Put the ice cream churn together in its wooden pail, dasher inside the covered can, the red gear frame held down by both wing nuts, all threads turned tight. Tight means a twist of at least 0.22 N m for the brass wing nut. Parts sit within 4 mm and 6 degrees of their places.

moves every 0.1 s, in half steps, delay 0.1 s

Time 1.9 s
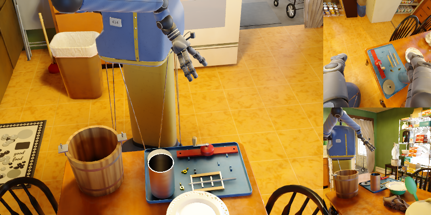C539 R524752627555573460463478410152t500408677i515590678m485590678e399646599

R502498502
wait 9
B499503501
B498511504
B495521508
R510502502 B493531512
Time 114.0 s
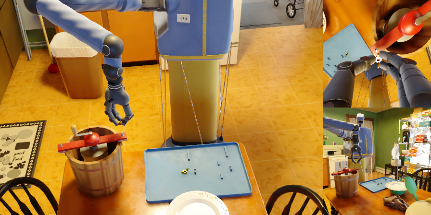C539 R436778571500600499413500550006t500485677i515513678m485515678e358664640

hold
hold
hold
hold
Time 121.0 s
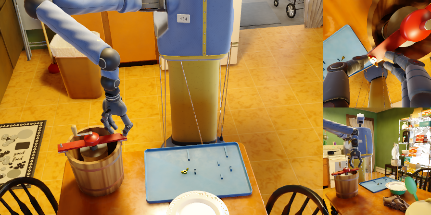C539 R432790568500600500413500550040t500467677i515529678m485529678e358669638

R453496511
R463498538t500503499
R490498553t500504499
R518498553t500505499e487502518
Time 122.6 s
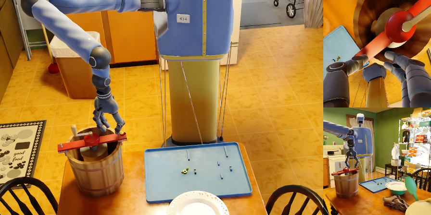C539 R424790573501600499414501550041t500465677i515529678m485529678e352670647

R552498523
R556498496t500501500
R544500469t500499501
R523498453t500497501
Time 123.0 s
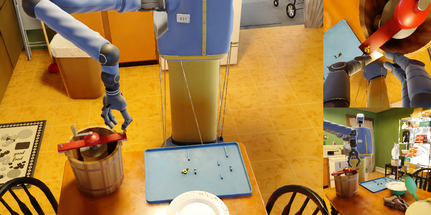C539 R433790576500600500413500550034t500473675i515529678m485529678e354670643

R492498452t500495502e514498482
R466498461t500495501
R451496489
R451496517
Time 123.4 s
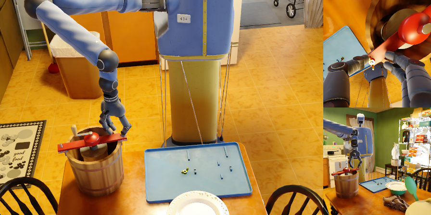C539 R430790567500600500413500550040t500467677i515529678m485529678e358669639

R468496540
R490498553t500503499
R519498551t500504499
R545498534t500504499e505496492
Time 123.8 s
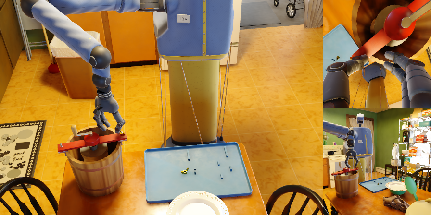C539 R424790575500600499414501550040t500467677i515529678m485529678e351671647

R556498507t500502500e524490467
R552498480
R532498460t500497501
R507498450
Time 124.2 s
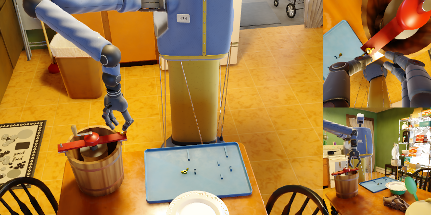C539 R434790575500600500413500550033t500473676i515529678m485529678e356669642

R477498457t500495501
R465498475t500496501
R499498496
R542498510e514496482
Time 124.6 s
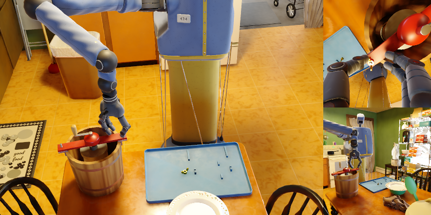C539 R430791567501600500413500550040t500467677i515529678m485529678e357670639

R544498509t500501500e516492481
Rt500502499
R503496503
Rt500505500i500496500m500496500
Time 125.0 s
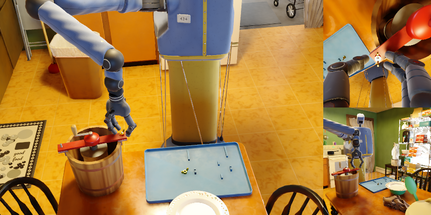C539 R436791568500600500413500550039t500468677i515529678m485529678e360669636

Rt500505500i500495500m500495500
Rm500495500
Rt500505500i500495500m500495500
Rt500506498i500496499m500496499
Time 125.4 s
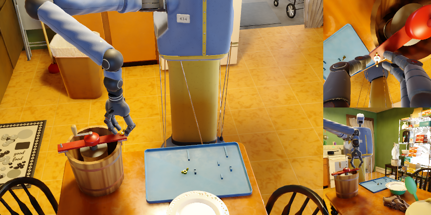C539 R436791568500600500413500550029t500473677i515525678m485524678e360669636

Rt500503500i500498500m500498500
Rt500506498i500495499m500495499
Rt500512496i500490497m500490497
Rt500502500i500498500m500498500
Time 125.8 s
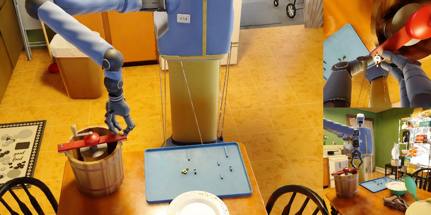C539 R436791568500600500413500550018t500480675i515520677m485520677e360669636

Rt500495502i500503501m500504501
Ri500506502m500506502
Rt500501502i500498501m500498501
R503498503
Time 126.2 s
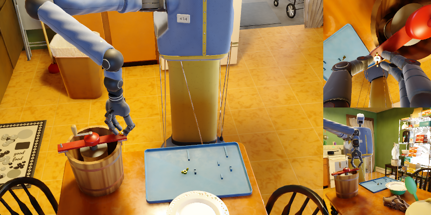C539 R436791568500600500413500550020t500478676i515520678m485521678e360669636

R505500502m500495500
Rt500506500i500495500m500495500
R503500501500506500500t500506500i500495500m500495500
R501498502500530500500t500506500i500495500m500495500
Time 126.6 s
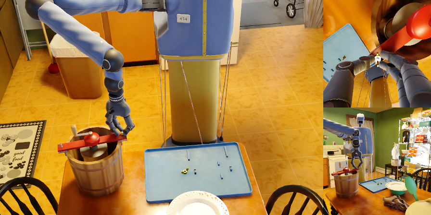C539 R436791568500600500414500550008t500484677i515515678m485515678e360669636

R501498502500556500500t500500499i500495500m500500499
R501500502500570500500i500495500m500500499
R501500502500572500500t500504499i500500499m500497499e494512502
R503498501500572500500t500514496i500494497m500488497
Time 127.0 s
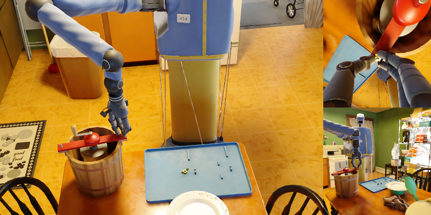C539 R436791568500600500441501581006t500484677i515509678m485517679e359671636

R503496501500572500500t500523490i500487493m500480492
R501498502500570500500t500527486i500481491m500474489e499514498
R501500502500572500500t500523487m500474488
R501498504500572500500
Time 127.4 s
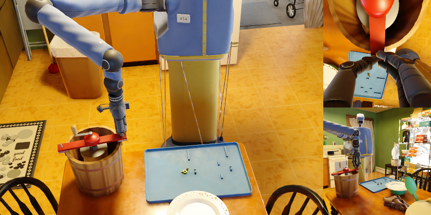C539 R436791568500600499491501600000t500491675i515508677m485516679e359673636

R501498502502572499500i500482491m500473488e498504501
R503500501502572499500e507480497
R503500501501572502500t500521489m500471486e509484495
R503500501501574502500e501500497
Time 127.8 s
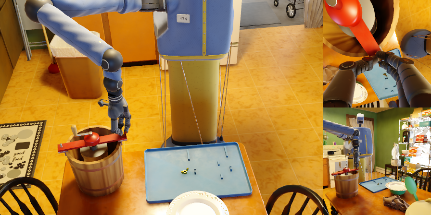C539 R435791568500600500543500590000t500492674i515506676m485518680e359672636

R503500501500570500500
R503502501500544500500t500520490i500486492m500469485
R502502499500518500500
Rt500519490m500470486
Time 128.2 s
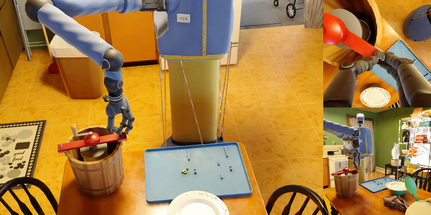C539 R435791568499600500573501568000t500492674i515505676m485519680e359672636

hold
R504502499500498500500t500515493i500490495m500478491
R504502499500476500500t500505498i500497498m500492497e500500500
R504500499500454500500t500499500i500501500m500501500
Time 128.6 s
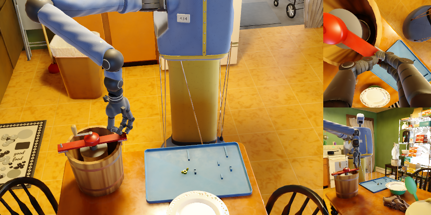C539 R435791568499600500571501571000t500492674i515506676m485519680e359672636

R504498500500448500500t500497500i500501500m500503500
R504496500500454500500t500496500i500501499m500505500e499494503
R504496500499472498500t500496500i500501499m500506500
Rt500490501i500508499m500503499
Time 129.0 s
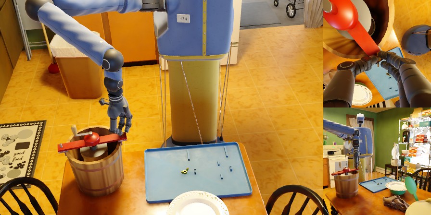C539 R436791568499600500543500590006t500489674i515512677m485522680e360670636

Rt500491502i500510500m500499499
Rt500493502i500510501
Ri500504501m500498499
Rt500498500m500498499
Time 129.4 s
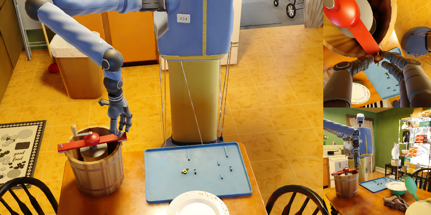C539 R436791568500600500541500591020t500480676i515521677m485522679e359670636

Rt500499500
R501498502t500499500
hold
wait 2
R503486503501498502500
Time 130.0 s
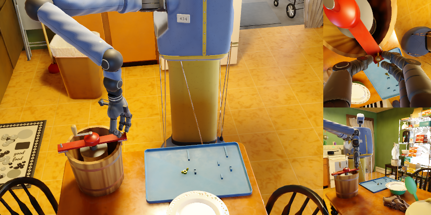C539 R435791568500600500541500591020t500478676i515521678m485521678e359670636

R508474503501496502500
R524468502500490500500
R543474501500484500500t500499500i500501500m500501500
R566496499500474500500e536492461
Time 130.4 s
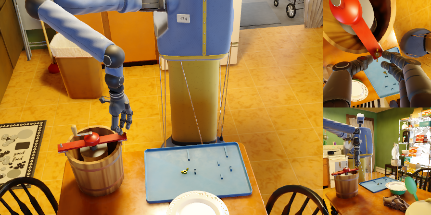C539 R438786568500600500536500593020t500478676i515521678m485521678e360668636

R582522497500466500500e545498449
R587550497500464500500e553516437
R589570498500464500500e556534432
R587580499498464501500e556538434
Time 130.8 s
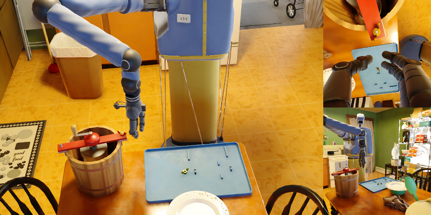C539 R456793567499600500512500599022t500477676i515522678m485522678e371667625

R585580500497464499500e561544436
R587580499499464498500e562546438
R587582497499464498500e567552439
R587584499497464499500e570554442
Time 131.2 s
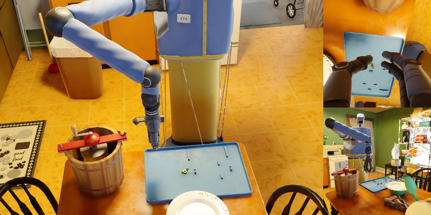C539 R474811566499600501485499599022t500477676i515522678m485522678e386675609

R587584499497464499500e574552446
R585582498497464499500
R582578497497464499500
R575570500499468498500
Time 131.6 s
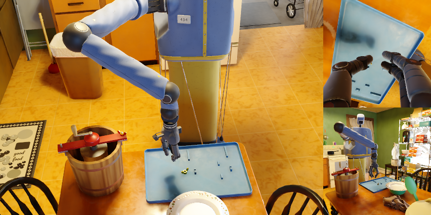C539 R492830565499600500459499591022t500477676i515522678m485522678e403686597

R564560499499474498500
R545542500497482499500
R528524500497488499500
R511508502
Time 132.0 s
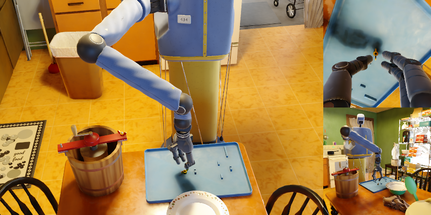C539 R504842565500600500443500582022t500477676i515522678m485522678e417695590

R503500503
hold
hold
hold
hold
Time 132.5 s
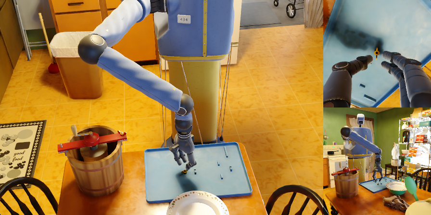C539 R505843565500600500442500582022t500477676i515522678m485522678e418697589

R502498499
hold
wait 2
R500506500
R499514498e509506496
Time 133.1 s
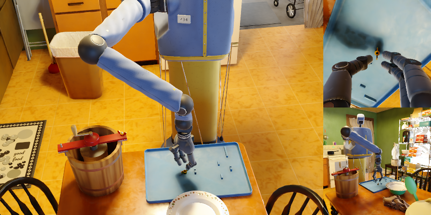C539 R505843564500600500442500582022t500477676i515522678m485522678e418697589

R499526498500498500500e511516496
R503532497
R500536500500498500500
R501530502
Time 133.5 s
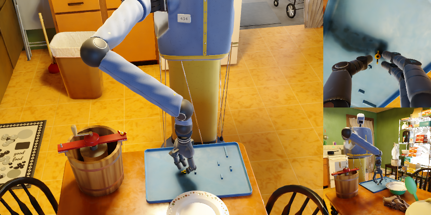C539 R505850563500600500441500581022t500477676i515522678m485522678e420699588

R501520502
R503512501
hold
hold
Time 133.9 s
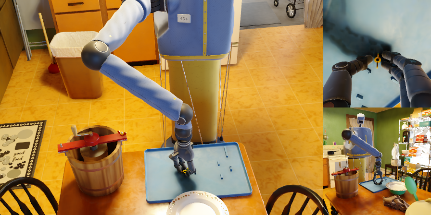C539 R505853563500600500441500581022t500478676i515522678m485522678e421703588

Rt500503500i500497500m500496500
R503500503t500504500i500496500m500495500
hold
Rt500504500i500496500m500495500
Rt500504500i500496500m500496500
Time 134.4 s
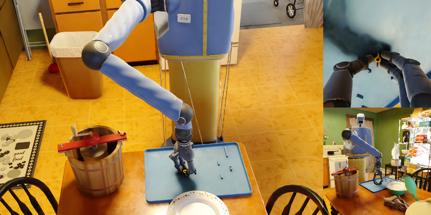C539 R505854563500600500441500581015t500481676i515519678m485518678e421703588

Rt500504500m500496500
Rt500504500i500496500m500496500
Rt500499500i500496500m500501500
Ri500499500m500501500
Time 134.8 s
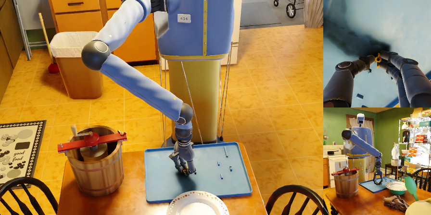C539 R505853563500600500441500581009t500484677i515515678m485515678e421703588

R501498502t500503499m500497499
R501494502t500507498i500498499m500495498
R501480502t500509497i500496498m500493498
R497462503500502500500
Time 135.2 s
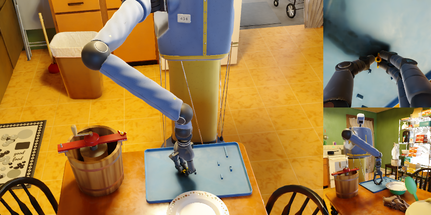C539 R505853563500600500441500581008t500484676i515514678m485515678e420703588

R483442500500504500500i500495498
R465426498501506502500
R446414499501510502500e443440526
R432408496500514500500e434434535
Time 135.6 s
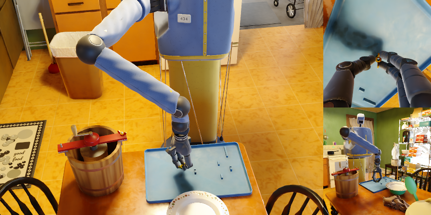C539 R500842563500600500443500582007t500485676i515514677m485514678e415696590

R423406495500516500500
R420408498503516501500
R419404494503516501500
R417408495501516502500
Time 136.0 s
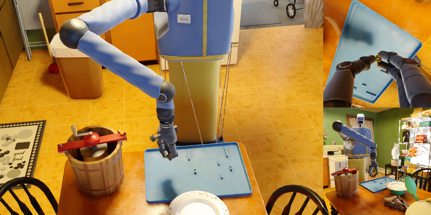C539 R484823562500600499453501588007t500485676i515514677m485514678e398682600

R417408495501516502500e432448558
R419408494503516501500e436450558
R419408496503516501500e443456558
R419408496501516502500e442460562
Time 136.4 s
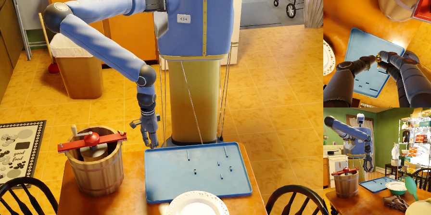C539 R466803561500600499464501593007t500485676i515514677m485514678e383670613

R417412495501518502500e445462564
R412420493501518502500
R405430493501518502500
R399438493503520501500
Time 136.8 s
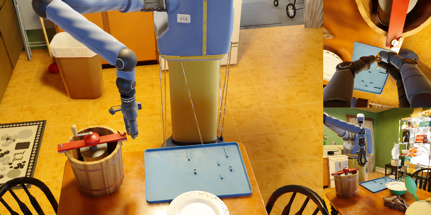C539 R447785560500600499476501597007t500485676i515514677m485514678e370662627

R395442493501522502500e454490560
R393446493501522502500e459492556
R391448494501520502500e461494555
R393450493501520502500e467496549
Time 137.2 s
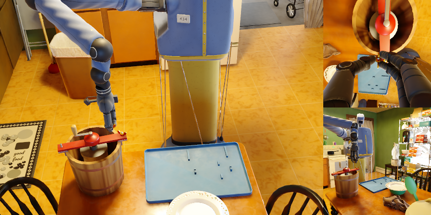C539 R424772558501600500492500600007t500485676i515514677m485514678e359659642

R393452493501522502500e471500543
R391458494501522502500e477494541
R388472493501522502500e487482535
R388486493499522503500e489490528
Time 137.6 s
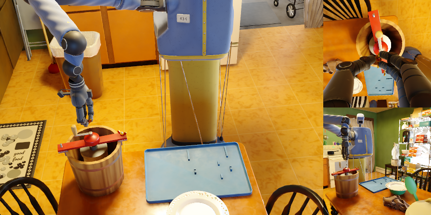C539 R400763557501600500507500600007t500485676i515514677m485514678e352658653

R401512492500520504500e487512516
R414538494500518504500e485528506
R441560497501512502500e489534498
R468566499499506503500e489542493
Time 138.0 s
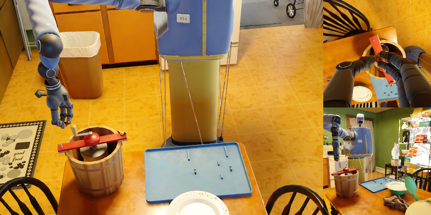C539 R378765555500600500523500597007t500485676i515514677m485514678e349659658

R487554500499502503500e491540493
R499534503e493530494
R503514503
hold
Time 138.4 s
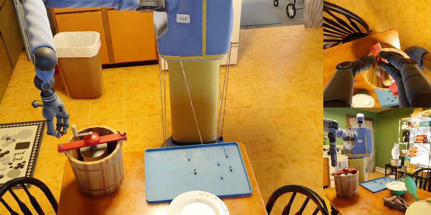C539 R373777554500600501525499597007t500485676i515514677m485514678e347666657

hold
hold
hold
R500502500
R497510499
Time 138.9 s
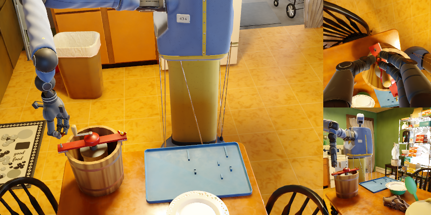C539 R373778555500600500525500597007t500485676i515514677m485514678e347666657

R494520496
R491528493
R492528495
R495524498
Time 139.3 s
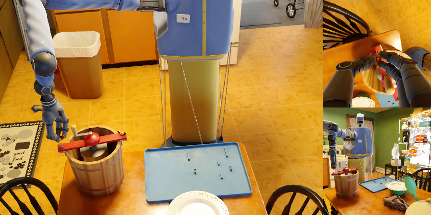C539 R371783553500600500525500597007t500485676i515514677m485514678e347668656

R498512501
R501504502
hold
hold
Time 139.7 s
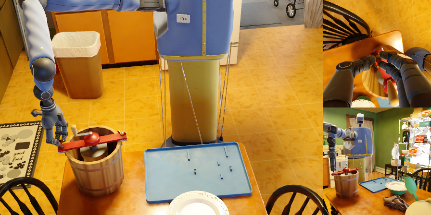C539 R370787552500600500525500597007t500485676i515514677m485514678e347670655

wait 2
R503498503
R503500503
R503504501
R503506501
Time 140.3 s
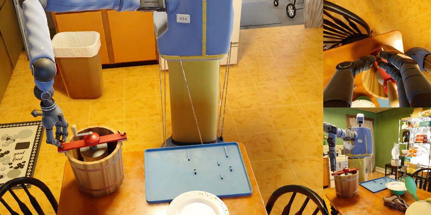C539 R370788553500600500525500597007t500485676i515514677m485514678e347670655

R503506503
R501504504
hold
hold
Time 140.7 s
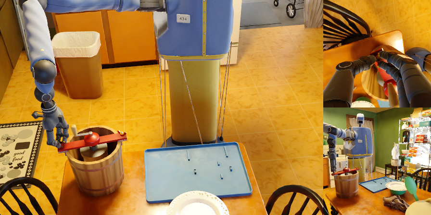C539 R370790553500600500525500597007t500485676i515514677m485514678e347671654

hold
R503496501
hold
hold
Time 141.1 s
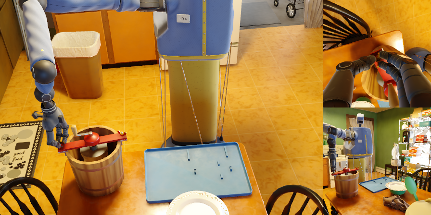C539 R370790552500600500525500597007t500485676i515514677m485514678e347671654

R503494501
Rt500506498m500493498
hold
R503496503
Rt500509496i500494498m500491496
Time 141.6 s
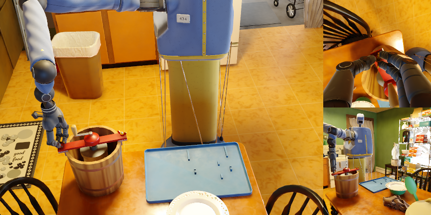C539 R370790552500600500525500597007t500485676i515514677m485514678e347671654

R503502501t500517492i500488495m500485493
R503506501m500486494
Rt500505498i500496499m500496499
Rt500498501i500502501m500502501
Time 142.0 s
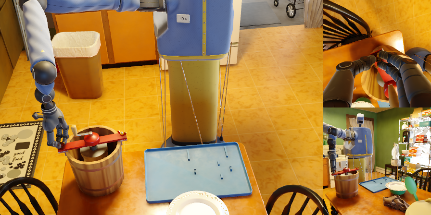C539 R370791552500600500525500597005t500486676i515513677m485513677e347672654

R503498501t500497500i500503500m500503500
Rt500496500i500504500m500504500
Rt500495500i500504500m500504500
R503496503t500488500i500512500m500513500
